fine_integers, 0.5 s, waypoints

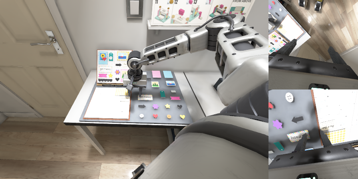R 414 -265 853, 0 0 -100, 60 80 0, 46. L 388 111 1228, 0 0 -100, 0 100 0, 110. Base. Head -35 46. Camera 106 -46 1284, 57 -40 -72, -57 -82 0
41438,-26508,85343,9935,29791,51,4622,38839,11061,122819,14,-31415,2,11000,0,0,0,-6097,8050

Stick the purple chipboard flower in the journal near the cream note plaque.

31851,-31232,85031,9960,29820,18,4622,38840,11037,122832,18,-31426,2,11000,-11,7,1,-6093,8046
